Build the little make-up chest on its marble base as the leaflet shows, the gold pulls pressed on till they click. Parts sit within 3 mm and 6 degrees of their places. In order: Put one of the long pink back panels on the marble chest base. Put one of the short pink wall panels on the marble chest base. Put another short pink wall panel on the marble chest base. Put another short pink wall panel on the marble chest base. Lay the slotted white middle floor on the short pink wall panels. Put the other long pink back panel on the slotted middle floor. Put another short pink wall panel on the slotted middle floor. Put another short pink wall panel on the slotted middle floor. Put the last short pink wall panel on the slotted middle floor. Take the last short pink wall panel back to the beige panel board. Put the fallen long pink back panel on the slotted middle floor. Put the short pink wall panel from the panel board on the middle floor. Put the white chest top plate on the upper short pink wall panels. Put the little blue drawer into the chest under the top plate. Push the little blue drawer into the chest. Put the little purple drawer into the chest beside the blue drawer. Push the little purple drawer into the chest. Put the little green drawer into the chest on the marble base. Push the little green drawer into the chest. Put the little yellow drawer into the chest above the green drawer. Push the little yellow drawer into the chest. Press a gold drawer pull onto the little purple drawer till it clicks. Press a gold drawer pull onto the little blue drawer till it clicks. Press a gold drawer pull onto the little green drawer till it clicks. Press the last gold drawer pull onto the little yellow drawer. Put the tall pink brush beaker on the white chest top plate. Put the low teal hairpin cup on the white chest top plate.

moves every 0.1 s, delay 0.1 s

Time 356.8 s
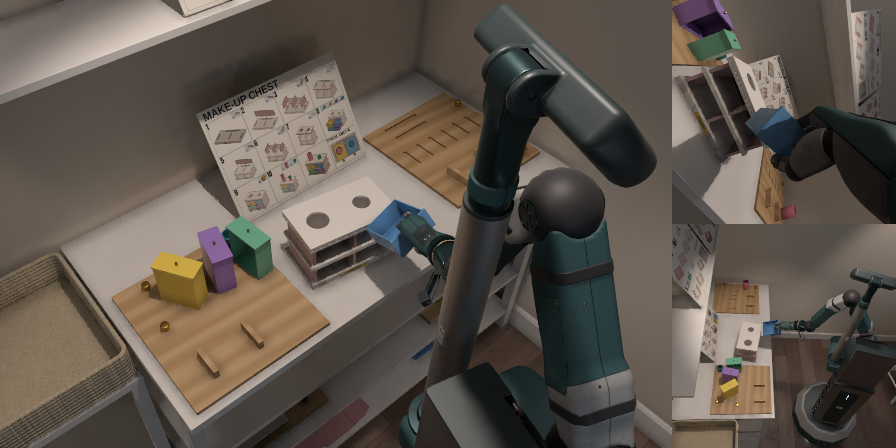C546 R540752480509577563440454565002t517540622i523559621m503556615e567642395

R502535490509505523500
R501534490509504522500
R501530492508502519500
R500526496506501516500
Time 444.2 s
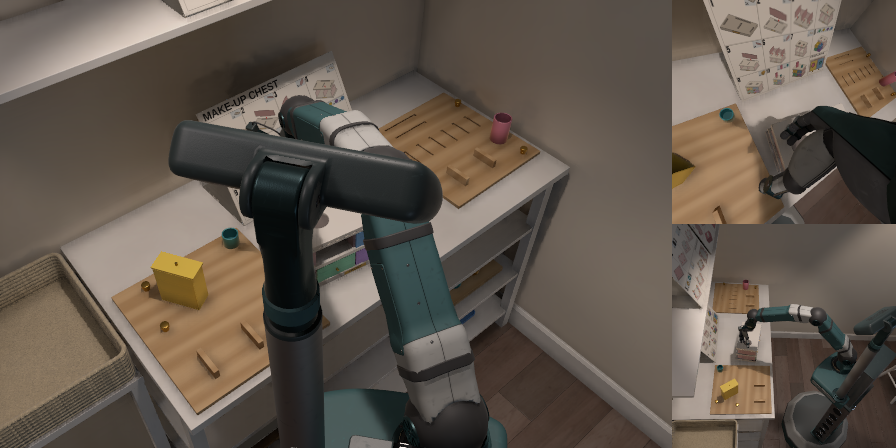C546 R466738496468586460530549582066t515506625i521588625m504587626e512649416

B533502550
B525501539
B516501524
R501499500 B507501511
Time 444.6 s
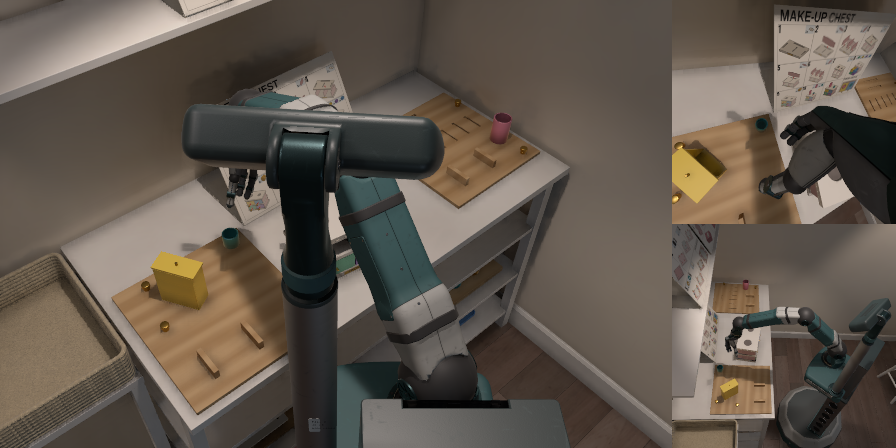C546 R444738499474586456517549585066t515506625i521588625m504587626e502649426

R502499500 B504500512
B507501526
R499500499 B512501543
B515501552
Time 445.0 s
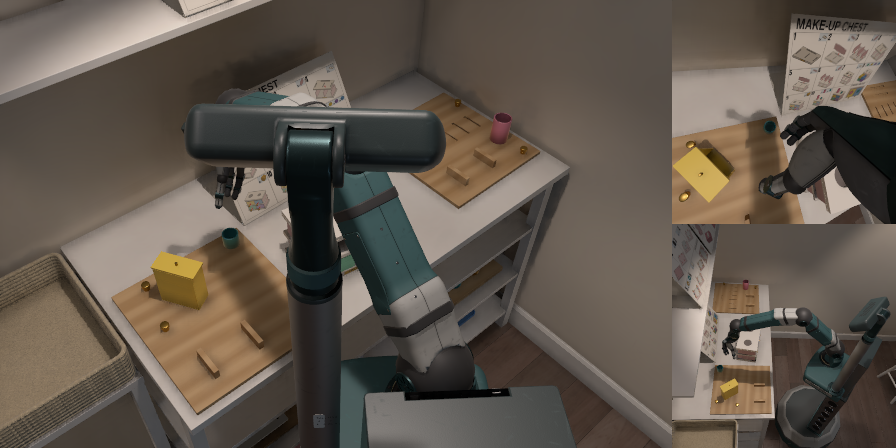C546 R437738497477586455512549586066t515506625i521588625m504587626e498649428

B516501552
R500500500 B513501545
B508501529
R501500500
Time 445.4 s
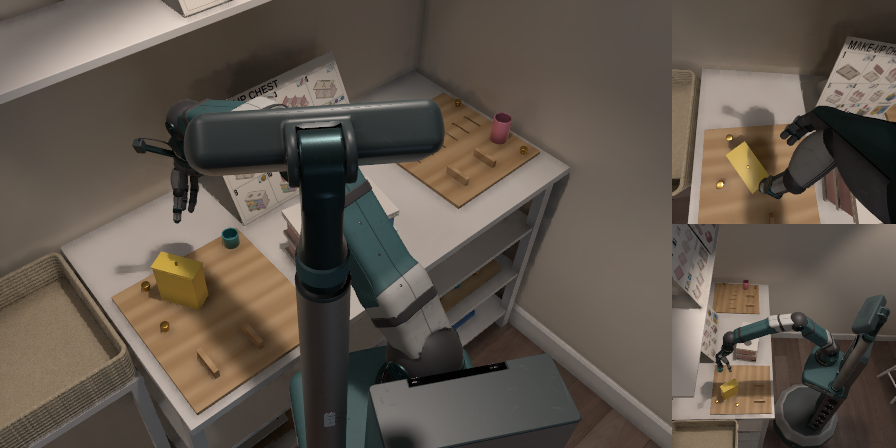C546 R417738487484586451499549587066t515506625i521588625m504587626e488649427

R502499501
hold
hold
hold
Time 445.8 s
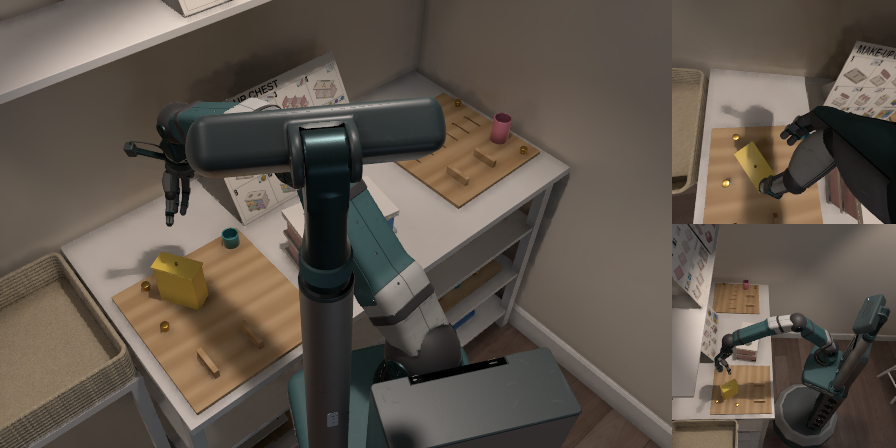C546 R415738485485586451497549587066t515506625i521588625m504587626e487649427

hold
R500503500498502498500 B500500500
R499509499495504496500
R498517499491506492500
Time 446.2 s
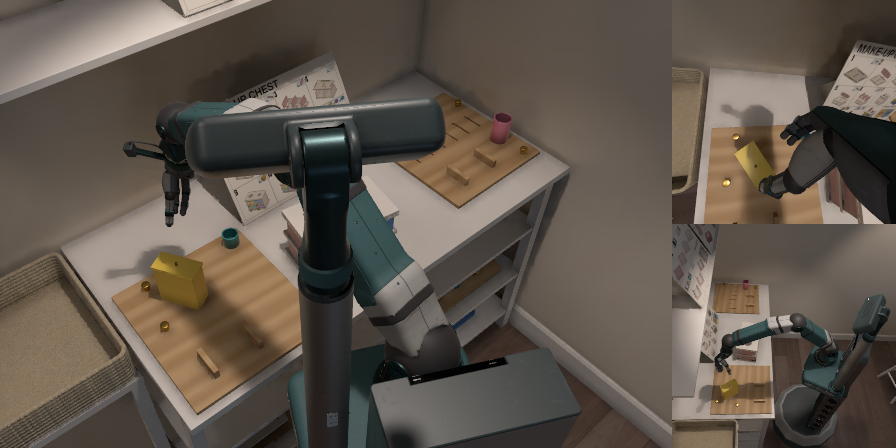C546 R415738485485585450499550586066t515506625i521588625m504587626e486650428

R497523498488509489500
R496527498487511486500
R497527498487511485500
R498524499489510487500
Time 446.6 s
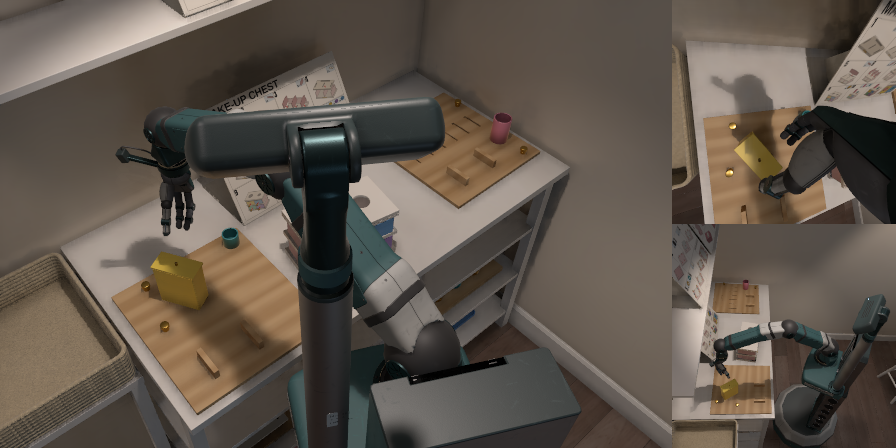C546 R414747484491578438518562576066t515506625i521588625m504587626e478663435

R498519499492508489500
R499513498494505492500
R500508499497503495500
hold
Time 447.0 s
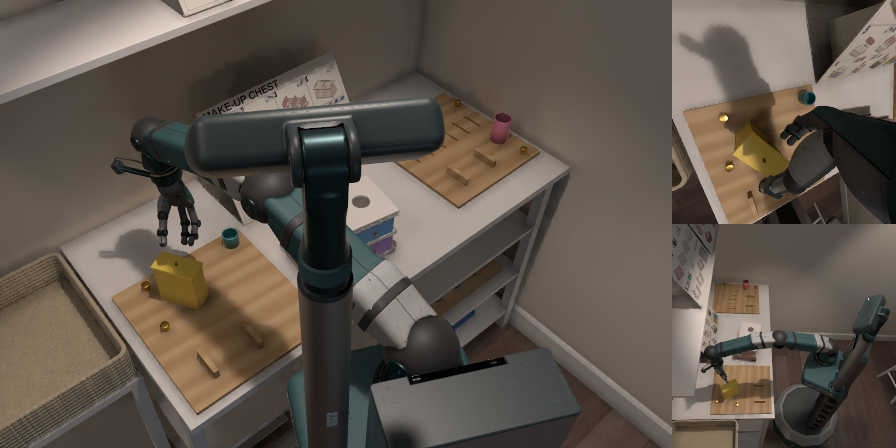C546 R413756483496570429538567564066t515506625i521588625m504587626e471682441

hold
hold
R500500500
R500501499
R500506495
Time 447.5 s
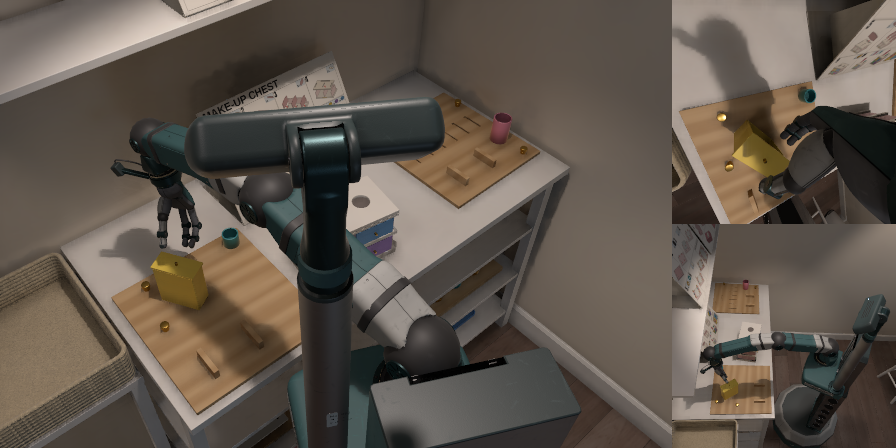C546 R413757483496570428540567563066t515506625i521588625m504587626e471684441

R500512490
R500517486500501499500
R500520484
R500521483501500500500
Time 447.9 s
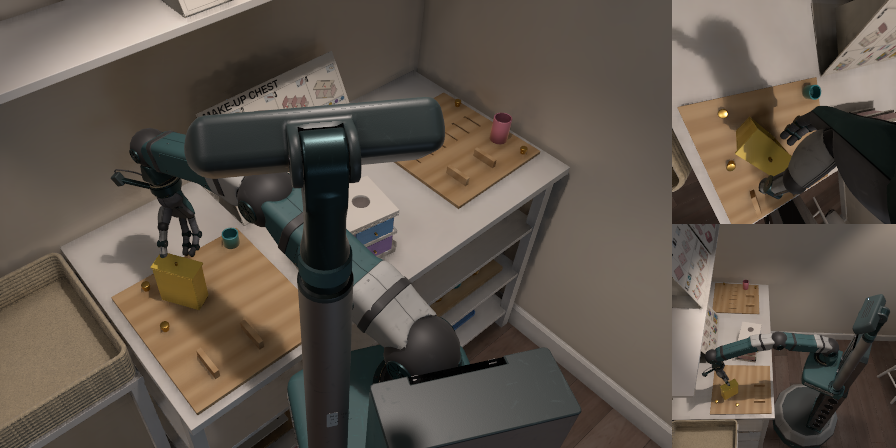C546 R413762479496570429541566563066t515506625i521588625m504587626e470682439

R500519483
R499514485
R499510489500500499500
R500505495
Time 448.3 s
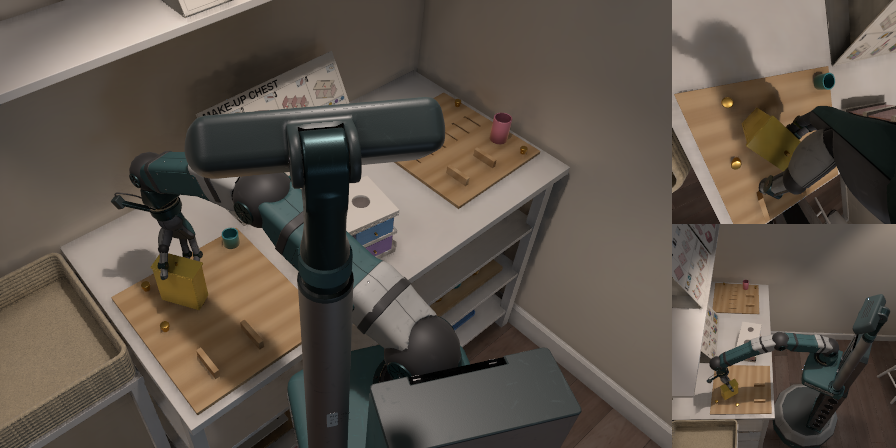C546 R413770472497571429541566563066t515506625i521588625m504587626e469679437

R501501499500500500500
hold
R500500500
Rt500507500i500493500m500493500
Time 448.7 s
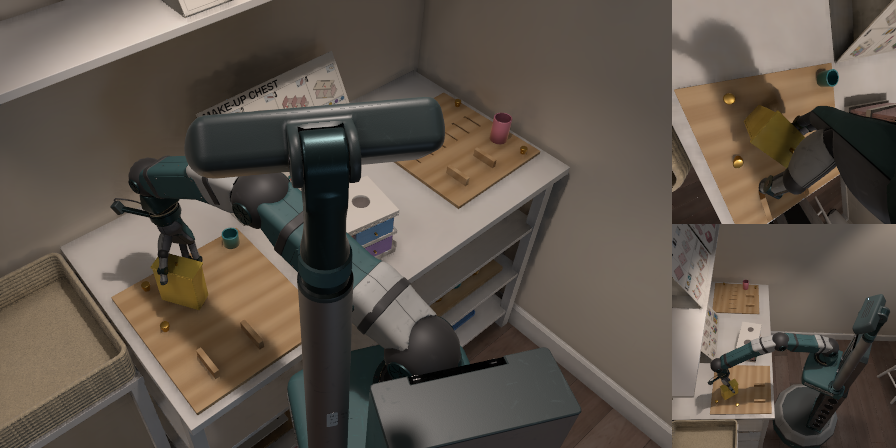C546 R413771470497571429541565563066t515506625i521588625m504587626e469679436

Rt500523500i501487501m500488501
Rt499524500i502487501m500486499
Rt502531494i502482498m500483496
Rt504531491i500483497m500483495
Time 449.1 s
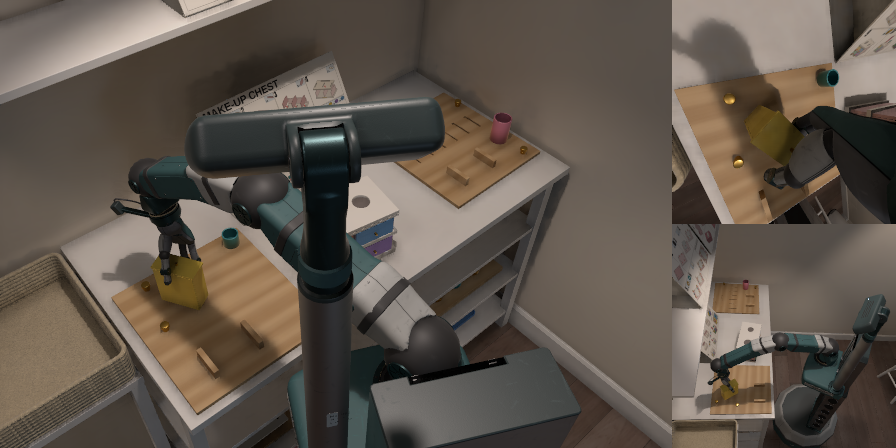C546 R413771470497571429541565563038t514524625i522577626m504577626e469679436

Rt505529489i499483496m501484494
Rt505527486i498484494m501485492
Rt505527486i498484494m501485492
Rt504527485m500485492
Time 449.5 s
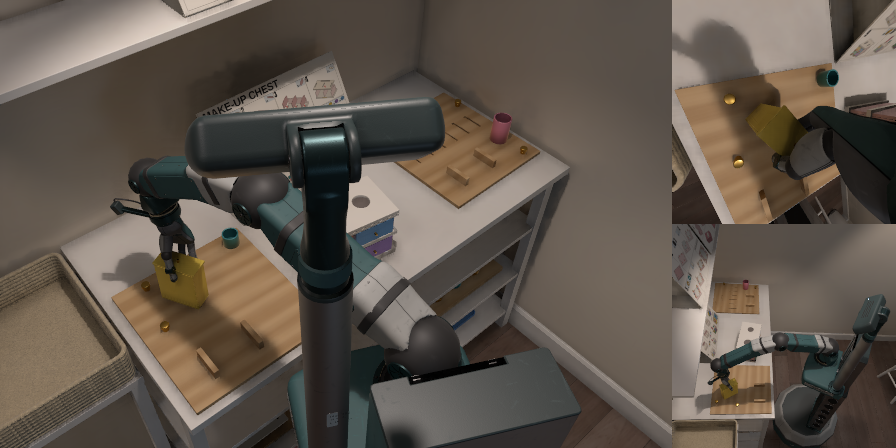C546 R413771470497571429541565563006t517543621i523564624m505563621e469679436

Ri499486495m500486492
Rm500486491
Rt503528485m501486491
Rt502528485i499488496m501486491
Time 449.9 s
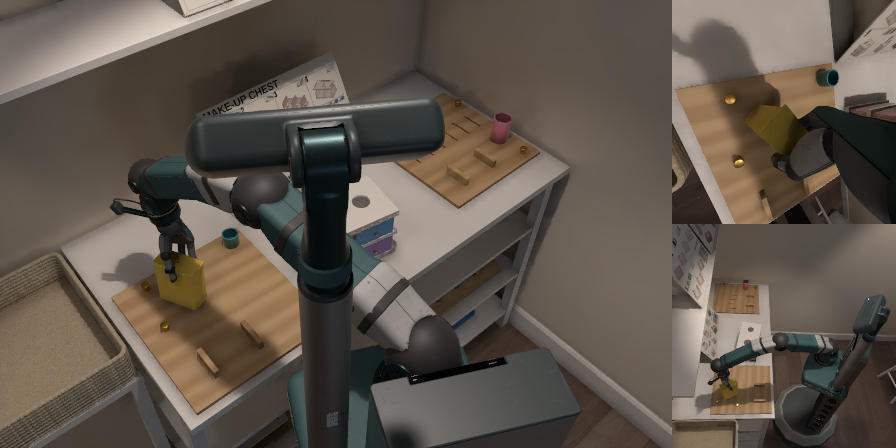C546 R413771470497571429541565563004t517542621i522561623m504559617e469679436

hold
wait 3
R501501502
hold
R501500501
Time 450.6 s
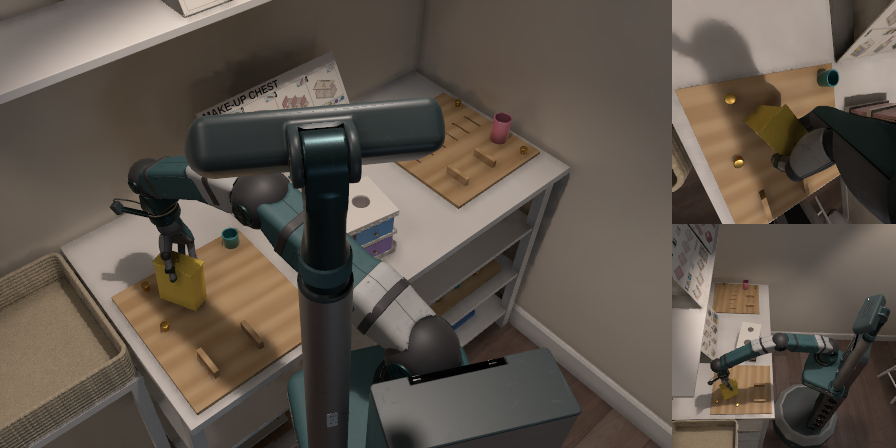C546 R413771470497571429541565563003t517541621i522561622m503557615e469679436

hold
R501497501
R501491501
R500481500
R500471500
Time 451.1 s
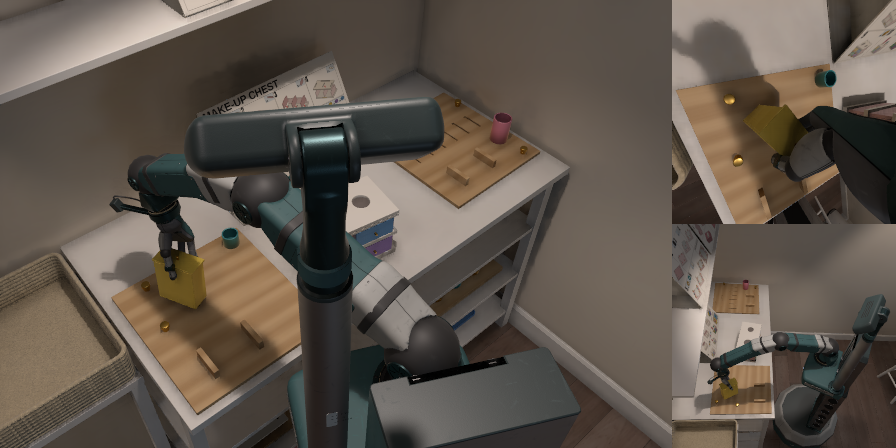C546 R413768471497570429541565563003t517541621i522561622m503557615e469678436

R502469502501500501500
R507474507502499503500
R514480514504499506500
R521485521507499510500
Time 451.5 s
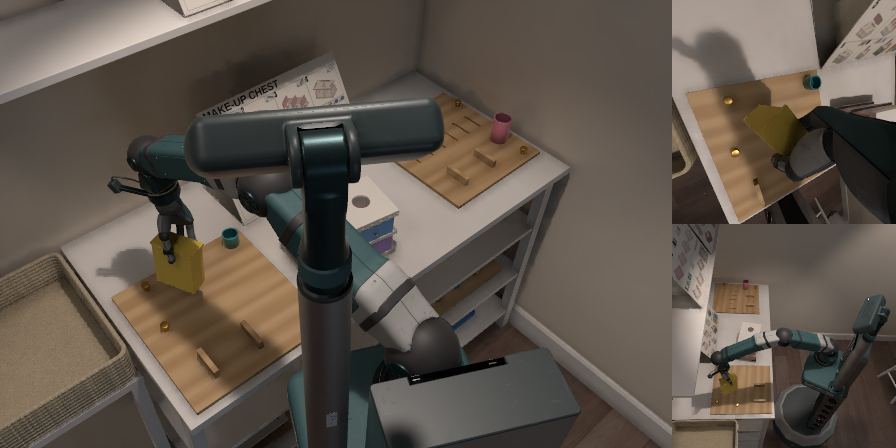C546 R415756473495572431539565565003t517541621i522561622m503557615e472671434

R528488525509498512500
R532489527511497513500
R533489527513497513500
R534488526514497512500
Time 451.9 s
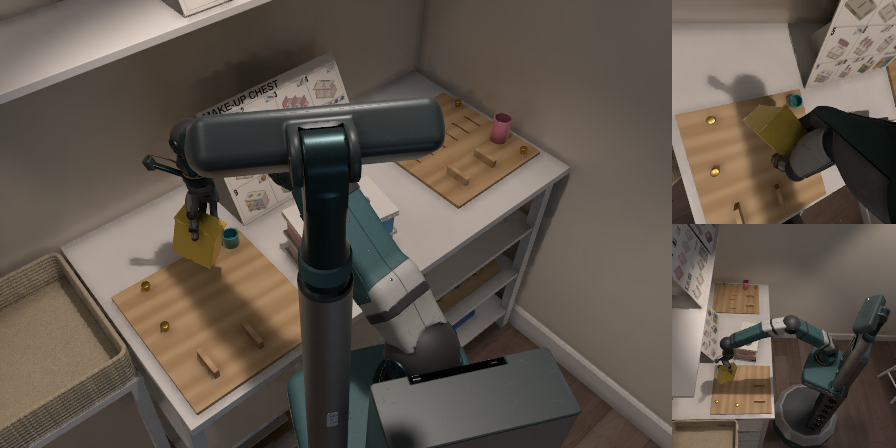C546 R427752485483579442524561576003t517541621i522561622m503557615e485656434

R536488524515498511500
R537488524515498510500
R538488523516497508500
R538489522517497507500
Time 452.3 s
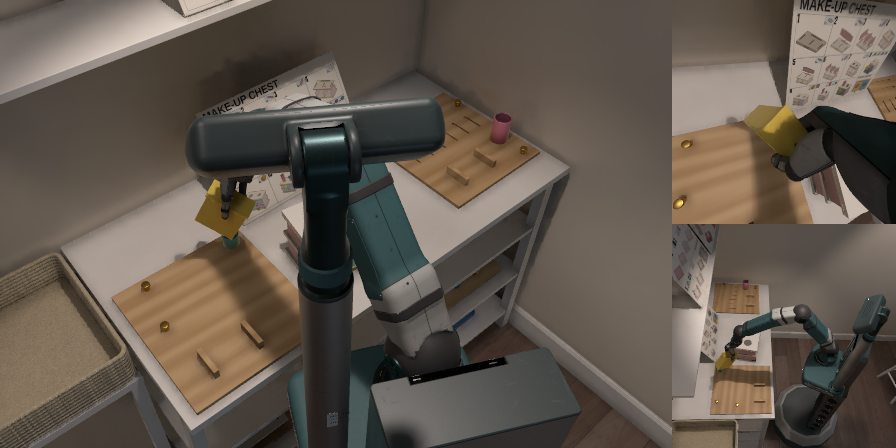C546 R442747496471587460513545589003t517541621i522561622m503557615e498644429

R538489519517498506500
R538490517517499505500
R534491515515499503500
R528493512513499502500
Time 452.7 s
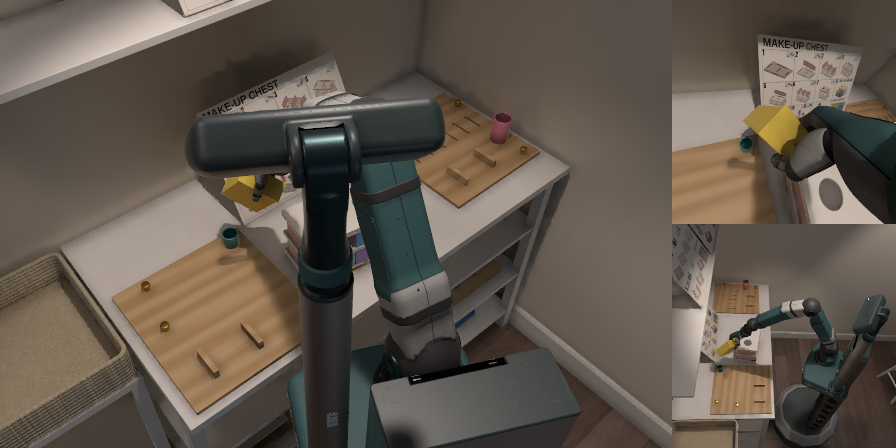C546 R458742505465592483507521597003t517541621i522561622m503557615e509636424

R520495508509500501500
R513497505506500500500
R508498503
R504499501501500500500
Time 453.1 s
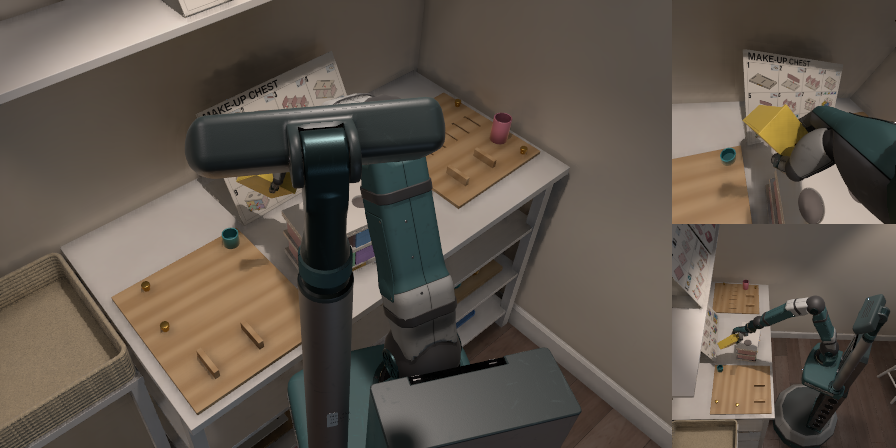C546 R465741508463593494506509599003t517541621i522561622m503557615e514634421

hold
hold
hold
R502498501502499500500
R505496501505498500500
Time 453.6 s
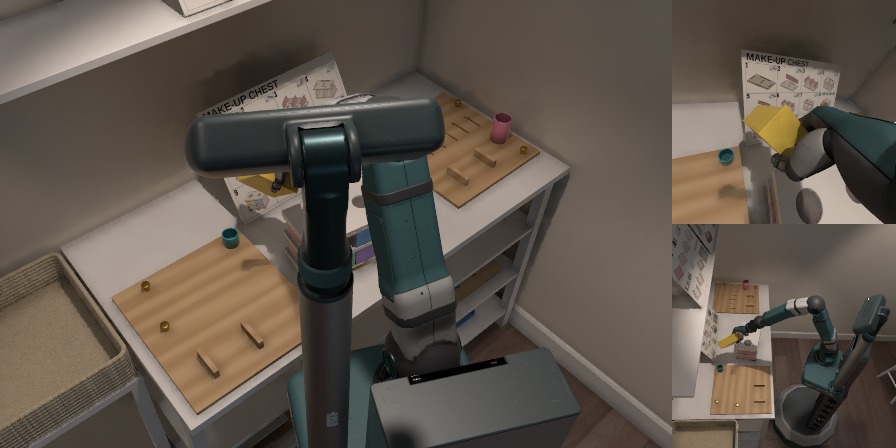C546 R466740509464593495506508599003t517541621i522561622m503557615e514634421

R508492500510497500500
R510489500513496500500
R511489499513496500500
R509491500511497499500
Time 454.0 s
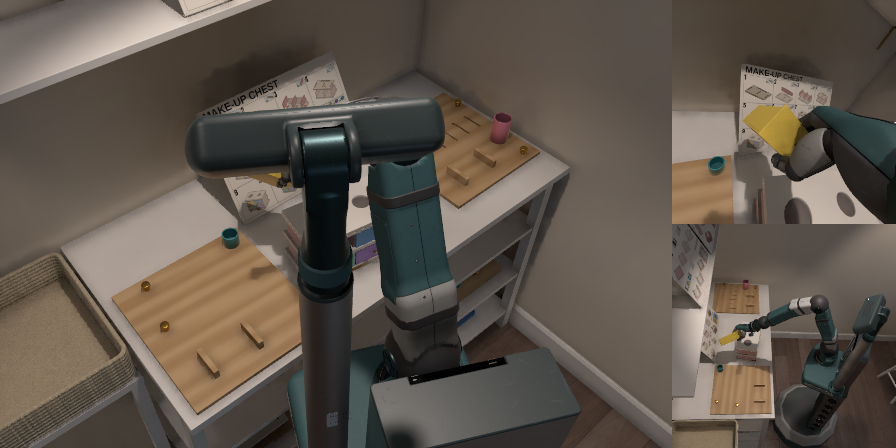C546 R469737509464593508501492600003t517541621i522561622m503557615e516632418

R506493500507498499500
R504496500504499500500
R502498500
R501499500501500500500
